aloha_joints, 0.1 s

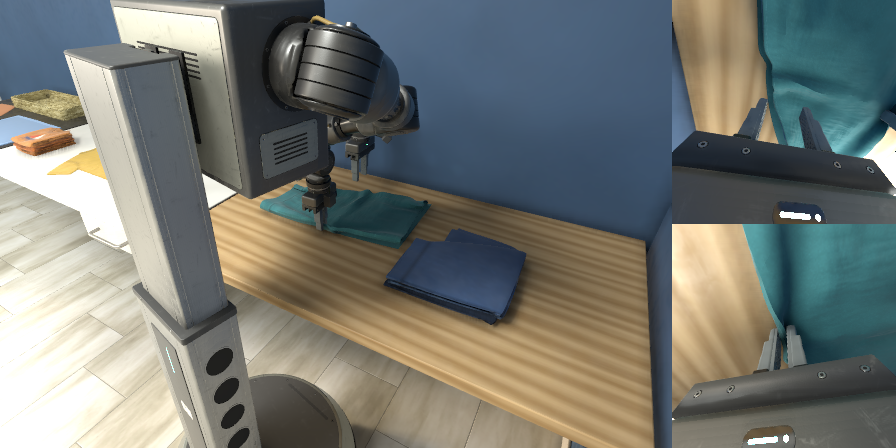R joints 67 -16 -114 78 -69 -21 -96, 359 91 820, 5 1 -100, 98 21 5, 10. L joints 88 7 -127 70 -54 10 -101, 583 138 890, 0 0 -100, -98 -21 0, 46. Torso joints 854. Base. Camera -346 -659 1460, 61 59 -53, 69 -72 -1
[1.530, 0.129, -2.218, 1.227, -0.935, 0.166, -1.760, 0.42, 1.170, -0.288, -1.985, 1.369, -1.200, -0.369, -1.680, 0.09, 0.854, 0.000, 0.000, 0.000]

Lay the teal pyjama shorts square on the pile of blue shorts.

[1.526, 0.128, -2.220, 1.216, -0.931, 0.174, -1.768, 0.42, 1.170, -0.287, -1.985, 1.370, -1.201, -0.367, -1.680, 0.06, 0.854, 0.000, 0.000, 0.000]
